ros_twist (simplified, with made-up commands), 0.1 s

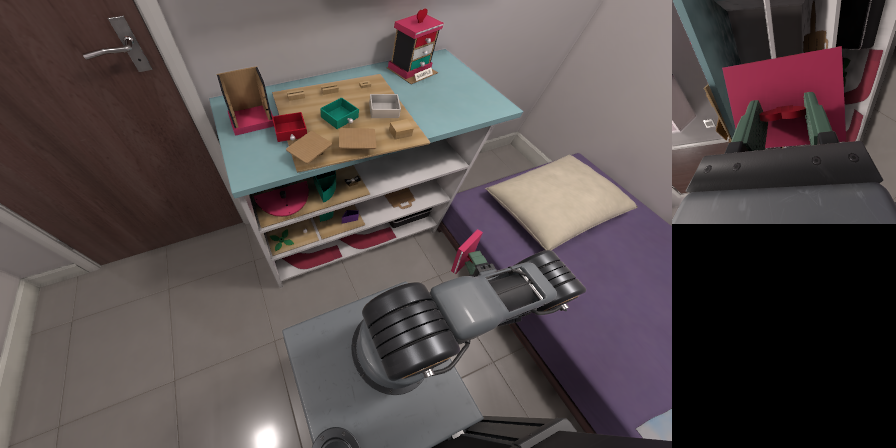R 229 -451 551, 97 -22 -13, -16 -9 -98, 46. Base. Camera 5 140 1413, 51 -20 -83, -37 -93 0

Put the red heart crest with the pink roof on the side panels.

twist: {linear: {x: 0.000, y: 0.000, z: 0.000}, angular: {x: 0.00, y: 0.00, z: 0.00}}
gripper: {position: 0.036}
cmd_vel: {linear: {x: 0.039, y: 0.000}, angular: {z: 0.00}}
